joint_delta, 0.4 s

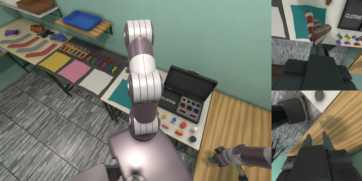R joints -18 34 34 99 1 13 -72, 386 -79 963, 0 0 -100, 100 0 0, 40. L joints 72 18 36 88 0 38 -39, 181 564 1082, 0 0 -100, 55 -83 0, 6. Torso joints 861. Base. Head 66 57. Camera -30 66 1724, 22 49 -84, 91 -41 0

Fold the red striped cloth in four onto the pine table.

L504385464565497589455496 B500500500 E499500
